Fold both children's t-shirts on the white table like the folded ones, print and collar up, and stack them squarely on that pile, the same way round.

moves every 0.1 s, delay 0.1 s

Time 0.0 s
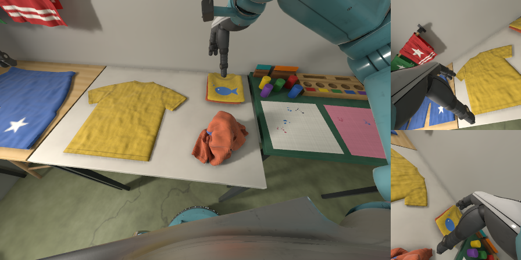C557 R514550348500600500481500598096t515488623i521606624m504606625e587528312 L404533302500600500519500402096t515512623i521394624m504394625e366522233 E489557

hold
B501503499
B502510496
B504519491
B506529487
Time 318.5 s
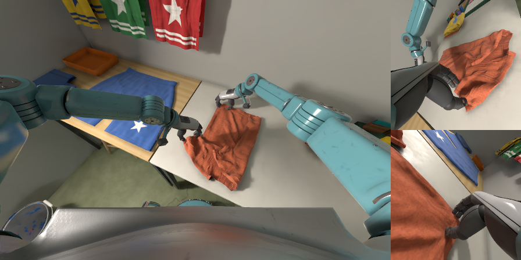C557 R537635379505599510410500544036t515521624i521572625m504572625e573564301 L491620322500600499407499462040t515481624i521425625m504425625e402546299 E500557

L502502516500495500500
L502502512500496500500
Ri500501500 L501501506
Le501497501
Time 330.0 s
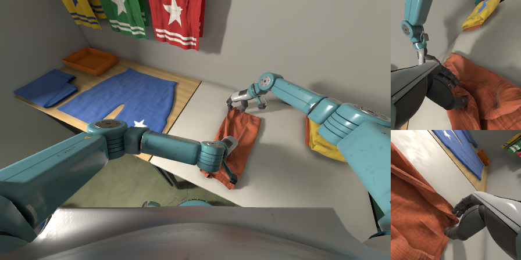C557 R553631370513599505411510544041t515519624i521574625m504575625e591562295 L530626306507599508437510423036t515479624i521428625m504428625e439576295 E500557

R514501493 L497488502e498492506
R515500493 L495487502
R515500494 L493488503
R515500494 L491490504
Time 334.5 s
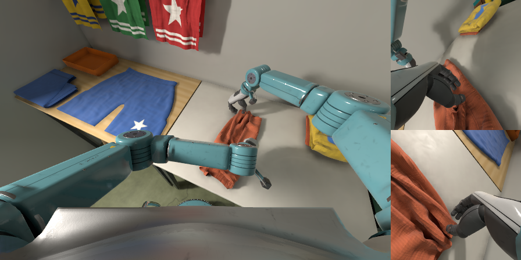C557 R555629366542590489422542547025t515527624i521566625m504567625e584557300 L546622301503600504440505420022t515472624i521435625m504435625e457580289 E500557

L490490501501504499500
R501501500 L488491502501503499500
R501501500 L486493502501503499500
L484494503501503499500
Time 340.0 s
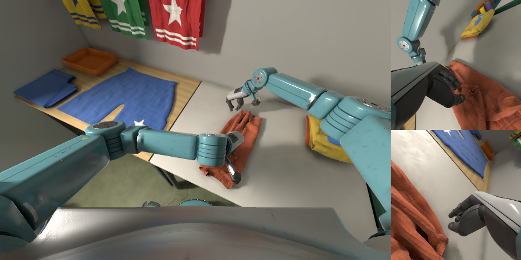C557 R548627368522597500414520548018t513530624i524562628m502564627e590558297 L531614304507599508431511428022t515472624i521435625m504435625e438577295 E500557

R508500493498500497500t501494500i499511498m502506498
R509501494498500497500i499506498
R509503495499500498500i499501499
R510505495
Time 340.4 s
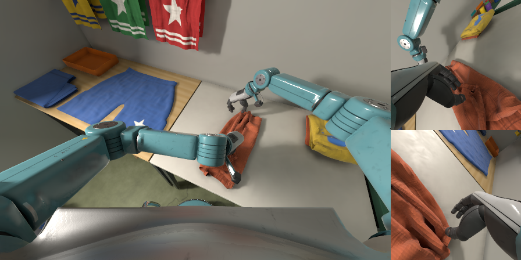C557 R552627365527596497415525547037t514521624i523573626m504572625e592558296 L531614304507599508431511428022t515472624i521435625m504435625e438577295 E500557

R511507495500500499500i499499500
R512506495t501501501m500499500
R513503494
R514500493
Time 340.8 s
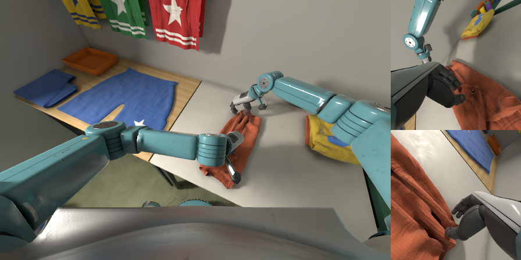C557 R557629363528596497416526547036t514521624i522572626m504572625e595558294 L531614304507599508431511428022t515472624i521435625m504435625e438577295 E500557

R514498493
R515497494
R515496494
R514496493
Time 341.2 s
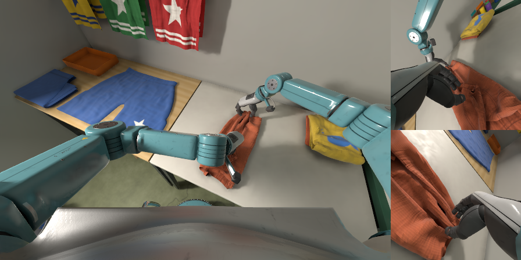C557 R563628360528596497416526547035t515522625i521572626m504572625e601558291 L531614304507599508431511428022t515472624i521435625m504435625e438577295 E500557

R515496493
R515497494
R514497494
R515497493
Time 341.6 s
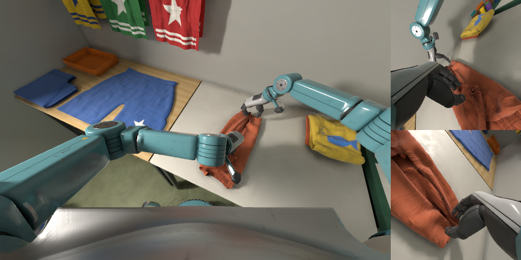C557 R570627358528596497416526547035t515522625i521572626m504572625e605557287 L531614304507599508431511428022t515472624i521435625m504435625e438577295 E500557

R516498493e510494493
R514498493
R512497495
R508494496
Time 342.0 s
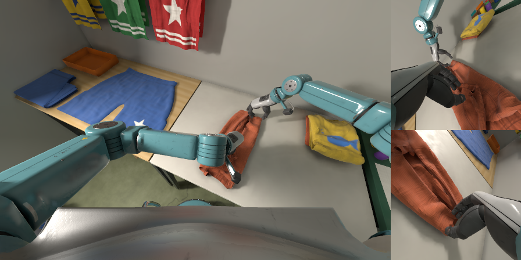C557 R576626355528596497416526547035t515522625i521572626m504572625e610555284 L531614304507599508431511428022t515472624i521435625m504435625e438577295 E500557

R505489498
R501488500
R498490501
R495493502
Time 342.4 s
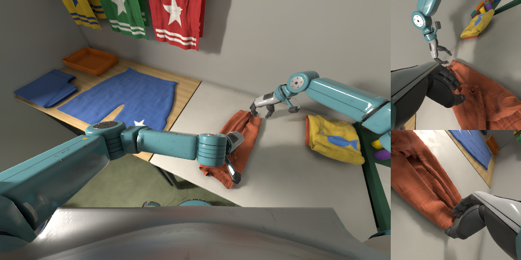C557 R578622354528596497416526547035t515522625i521572626m504572625e612553282 L531614304507599508431511428022t515472624i521435625m504435625e438577295 E500557

R493494504
R491496504
R489497505
R491498504
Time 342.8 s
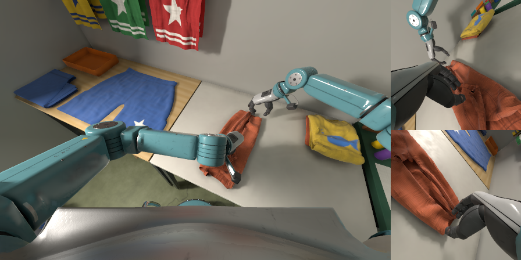C557 R574620356528596497416526547035t515522625i521572626m504572625e611552284 L531614304507599508431511428022t515472624i521435625m504435625e438577295 E500557

hold
hold
hold
R497501501501500502500t500495500i500504500m500505500
R494501502502499504500t500493500i500507500m500508500
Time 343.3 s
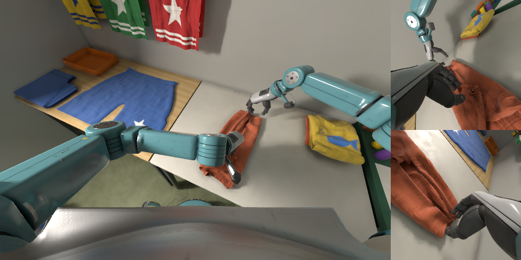C557 R573619356528596497416526547035t515522625i521572626m504572625e610552285 L531614304507599508431511428022t515472624i521435625m504435625e438577295 E500557

R493502502502499505500
R492504502503499506500
R492506502504498507500
R493508502504498508500
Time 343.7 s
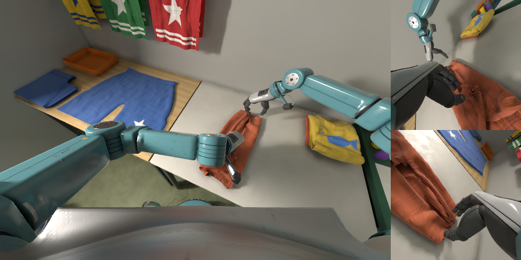C557 R570620357521598501414518547049t515515625i521579626m504579625e610554284 L531614304507599508431511428022t515472624i521435625m504435625e438577295 E500557

R494511502504498508500
R495513502504498508500
R496515501503498507500
R498517500502499505500
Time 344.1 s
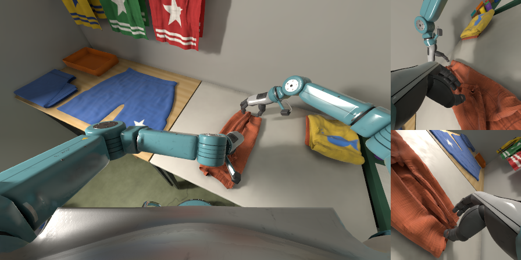C557 R566625358509599507411505545049t515515625i522579626m504580625e610558283 L531614304507599508431511428022t515472624i521435625m504435625e438577295 E500557

R499517500
R500516500
R500509500
R500503500
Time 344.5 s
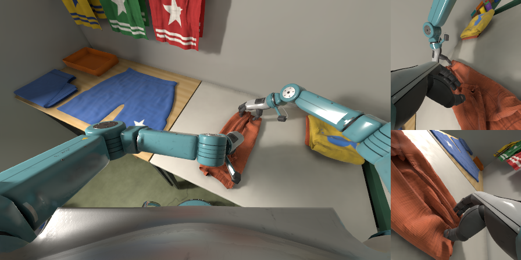C557 R566632359505600509410500544050t515515625i522579626m504580625e608563282 L531614304507599508431511428022t515472624i521435625m504435625e438577295 E500557

hold
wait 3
R500501500
hold
R500501500
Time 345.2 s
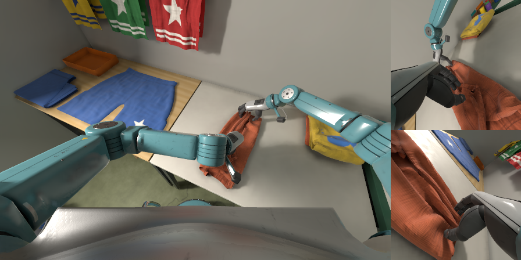C557 R566633359505600509410500544050t515515625i522579626m504580625e607563282 L531614304507599508431511428022t515472624i521435625m504435625e438577295 E500557

R500501500
hold
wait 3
R500501500t500496500i500504500m500504500
R498501501t500490500i500510500m500509500
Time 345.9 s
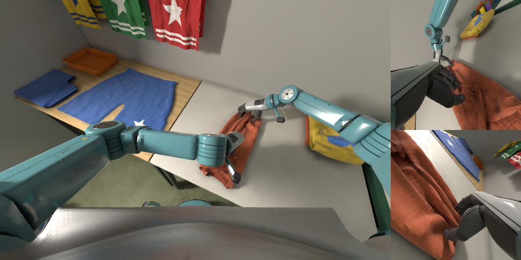C557 R566633359505600509410500544050t515515625i522579626m504580625e607563282 L531614304507599508431511428022t515472624i521435625m504435625e438577295 E500557

R497501502t500485500i500515500m500514500
R497501502t501482500i500516500m500517500
R497501501t501483499i499513500m500517500
R497501501
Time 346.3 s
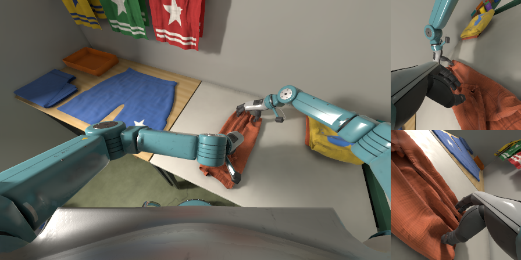C557 R565633359505600509410500544078t515500625i522594626m504593626e606564283 L531614304507599508431511428022t515472624i521435625m504435625e438577295 E500557

R497501501i500505499
R497501502i500503499
R497501502
R497501501
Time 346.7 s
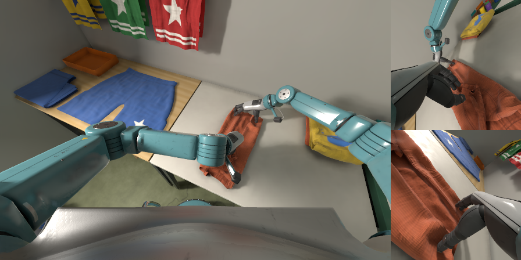C557 R563634360505600509410500544096t515490624i521603625m504604626e606564283 L531614304507599508431511428022t515472624i521435625m504435625e438577295 E500557

R498501501
R497501501
R497501502
R497501502
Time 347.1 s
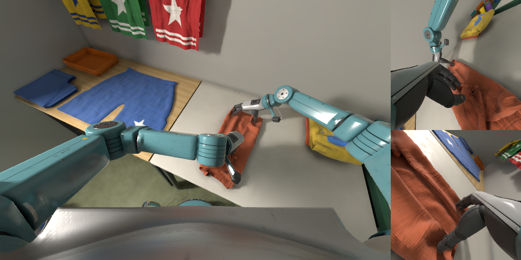C557 R562634360505600509410500544096t515490624i521604625m504605626e605565284 L531614304507599508431511428022t515472624i521435625m504435625e438577295 E500557

R497501501
R497501501
R497501501
R497501501i500501500
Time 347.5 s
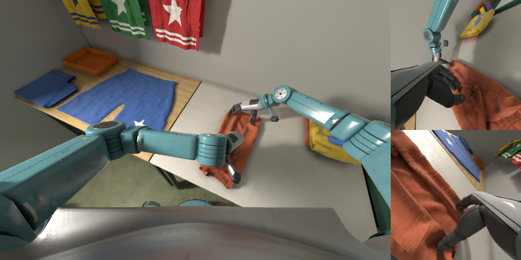C557 R561634361505600509410500544096t515489624i521604625m504605626e604565285 L531614304507599508431511428022t515472624i521435625m504435625e438577295 E500557

R498501501m501500499
R499501501
hold
R500501500
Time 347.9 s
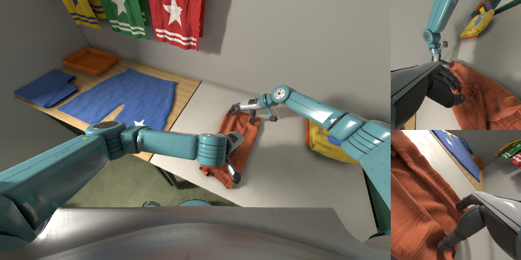C557 R560635361504600509410500544096t515489624i521604625m504605625e603565285 L531614304507599508431511428022t515472624i521435625m504435625e438577295 E500557

Rm500499500
hold
R500501500m500499501
hold
R500497500 L498499505499500501500t500506500i500494500m500494500
R500489500i501500500 L494498515t500509500i500491500m500491500
R500483500500502500500 L491497525499500501500
R501481499500505500500i500499500m500501500 L490497529499501501500
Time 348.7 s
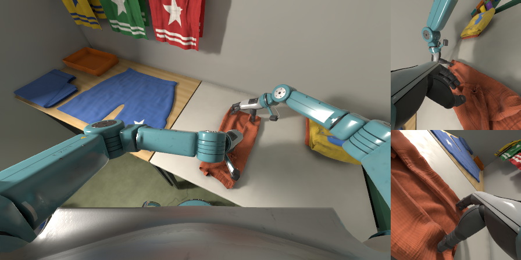C557 R560633361505600509410500544096t515489624i521604625m504604626e604564285 L530614307506600507431509428031t515476624i521430625m504430625e437576295 E500557

R504481497500509501500i499500500 L491498531499502501500
R507482495499512501500 L491498534499502501500
R510483493499514501500 L492498536499501501500
R512484492499515501500 L494499535499501501500e498486508
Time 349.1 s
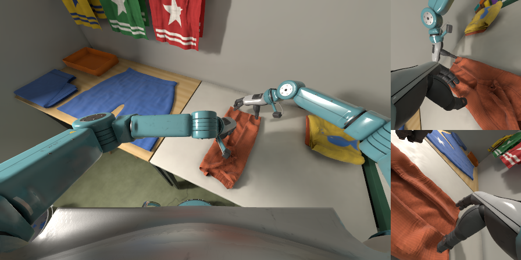C557 R562625360505600508416500555096t515489624i521604625m504604626e609560282 L526613320505600505429507430040t515481624i521426625m504426625e433572298 E500557

R512487491499516502500 L498499532499502501500
R511490491499517502500 L502499528499502501500
R510493490498517502500 L504500525499501501500
R510494490498517502500 L505500524499501501500
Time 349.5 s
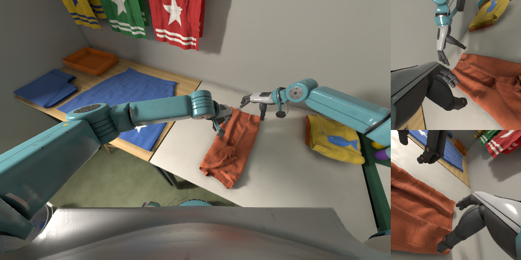C557 R567619356505600506432499573096t515489624i521604625m504605626e616556276 L525613334503600503428504431040t515481624i521426625m504426625e434566301 E500557

R510495491499516502500 L505501522
R510496491499516502500 L505501520500501501500
R509496490499516502500 L505501518499502501500
R508497490499515501500 L504501516
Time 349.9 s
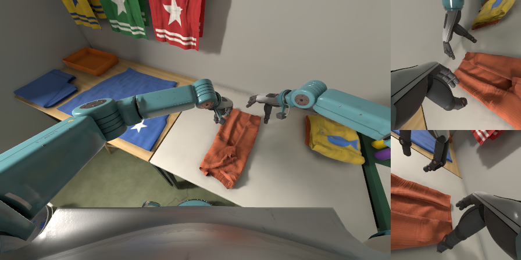C557 R571617352503600503451499587096t515489624i521604625m504605626e620554271 L527613343502600502426502432040t515481624i521426625m504426625e439564302 E500557

R508498491499513501500e506495492 L504502513500501501500
R507499491499512502500 L504502511500501501500
R506499492499511502500 L503502509
R505499493499510501500 L502502507499501500500
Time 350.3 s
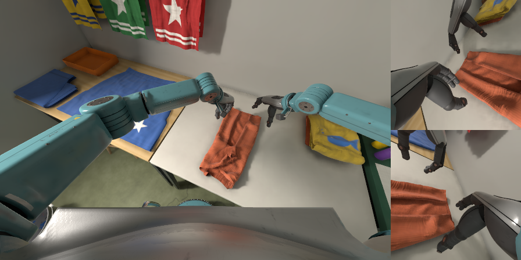C557 R574615348501600501470499595096t515489624i521604625m504605626e623552266 L528614349500600500425500434040t515481624i521426625m504426625e444562303 E500557

R504499495500507500500 L501502504
R502500498500504500500 L501501502500500500500
hold
hold
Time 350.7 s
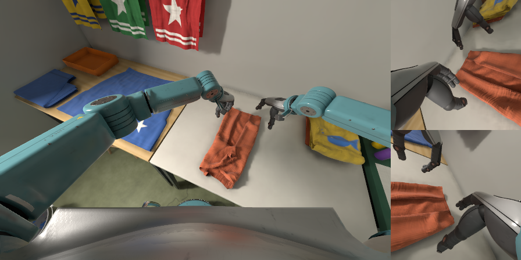C557 R576615346500600501481499598096t515489624i521604625m504605626e624552265 L529614351500600499424500434040t515481624i521426625m504426625e446562303 E500557

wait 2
R499500500
R498500500500499500500 L499500500 B500500499
R498500501 L497500501 B500500498
R497500502500499500500 L496500501500499500500 B500501496
R495500504500499500500 L495500501500498500500 B500501494
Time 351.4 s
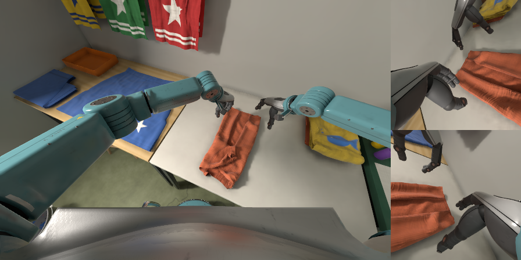C557 R575615346500600501480499598096t515489624i521604625m504605626e624553265 L529614352500600500425500434040t515481624i521426625m504426625e446562303 E500557

R494500505500498500500 L493500502500498500500 B500501492
R493500505500498500500 L492500502500498500500 B500501490
R491500506500498500500 L491500502500498500500 B500502488
R490500507500497500500 L489500503500498500500 B500502487
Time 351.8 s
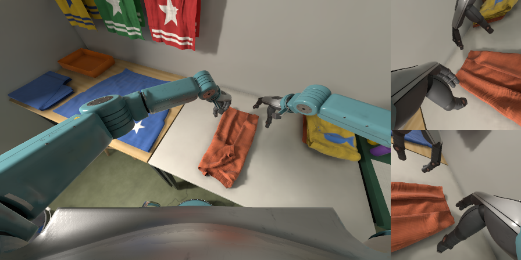C557 R573615348500600500478500598096t515489624i521604625m504605626e622554267 L526614352500600500426500432040t515481624i521426625m504426625e443562303 E500557

R489500507500497500500 L488500503500497500500 B500502486
R487500508500497500500 L488500503500496500500e489497501 B500502485
R486500508500497500500 L486500502500496501500 B500502483
R485500509500496500500 L485500503500497500500 B500502482
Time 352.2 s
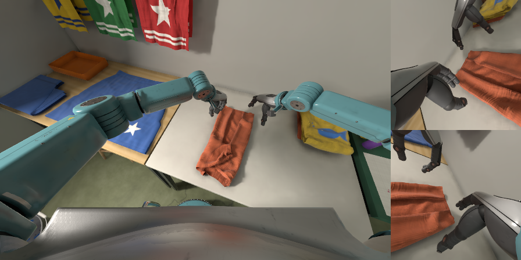C557 R568615351500600500474500596096t515489624i521604625m504605626e620555271 L521615353500600500429500429040t515481624i521426625m504426625e439562303 E500557

R484501509500496500500 L484501502500497500500 B500503481
R484500509500496500500 L483500503500496500500 B501503480
R482500509500496500500 L482500503500495500500 B501503478
R482500510500495500500 L482500502500495500500 B500503478
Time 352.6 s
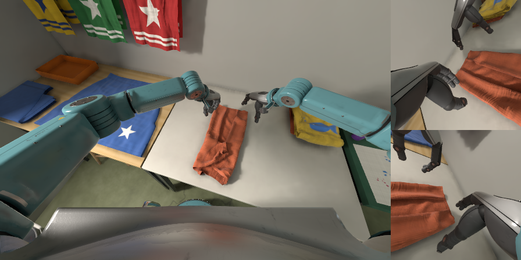C557 R561615355500600500468500595096t515489624i521604625m504605626e616557276 L514615355500600500433500425040t515481624i521426625m504426625e433562303 E500557

R481500509500495500500 L482500501500496500500 B500503477
R480499509500496500500 L480499501500496500500 B500503477
R480500509500496500500 L480500502499495500500 B500503477
R480500509500495500500e487500513 L480501501499495500500 B500503477
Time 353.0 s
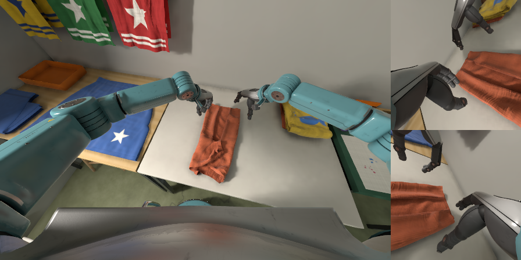C557 R553615359500600500462500592096t515489624i521604625m504605626e610559282 L506614355500600500439500421040t515481624i521426625m504426625e427563302 E500557

R480500508501495500500e487499513 L481500500500495500500 B500503476
R479500508501495500500 L480500500500495500500 B500503476
R479500508500495500500 L480500500500495500500 B500503476
R479500508500495500500 L481500500500496500500 B501503477
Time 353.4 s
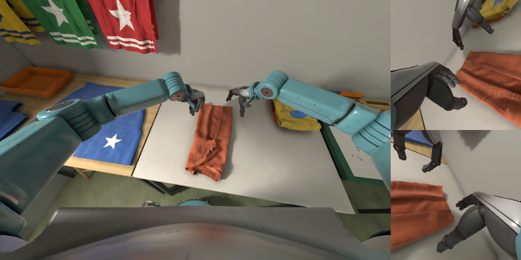C557 R544616362500600500455500589096t515489624i521604625m504605626e604559288 L497615355500600500445500417040t515481624i521426625m504426625e420564300 E500557

R479500507500496500500 L481500500500496500500 B501503478
R480500506500496500500 L481500499500495501500 B500503478
R481500505500496500500 L482500498500495501500e486497497 B500503478
R482500504500496500500 L484500498500496500500 B500503479
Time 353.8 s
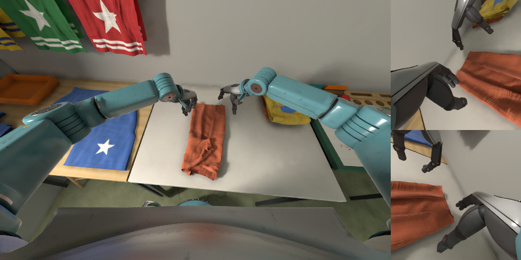C557 R535616365500600500449500586096t515489624i521604625m504605626e597560292 L489615355500600500451500413040t515481624i521426625m504426625e413564298 E500557

R482500505500496500500 L484500499500496500500 B500503481
R483500505500496500500 L485500498500497500500 B500502482
R484500503500496500500 L485500498500497500500 B500502483
R486500503500497500500 L487500498500497500500 B500502484
